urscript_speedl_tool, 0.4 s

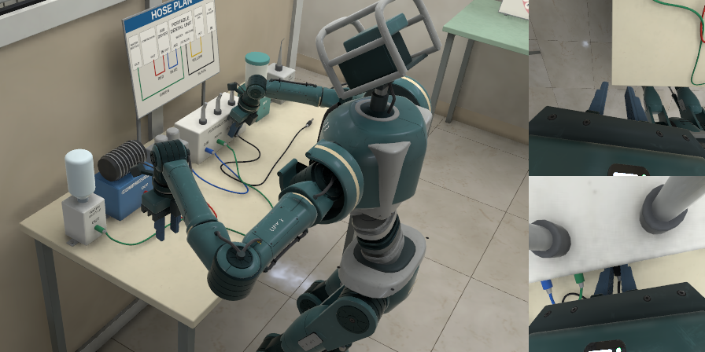R -11 1128 1848, -31 93 19, 53 0 85, 14. L -141 952 1116, -3 100 4, 69 -1 73, 31. Base. Camera 1977, 5 57 82, 100 -8 0

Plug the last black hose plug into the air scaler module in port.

speedl(in_tool([-0.002, 0.001, 0.001, 0.00, 0.00, 0.00]), a=5) # right
rq_move(184) # right
speedl(in_tool([0.000, 0.000, 0.000, 0.00, 0.00, 0.00]), a=5) # left
rq_move(184) # left
set_base([-0.001, 0.000, -0.001])
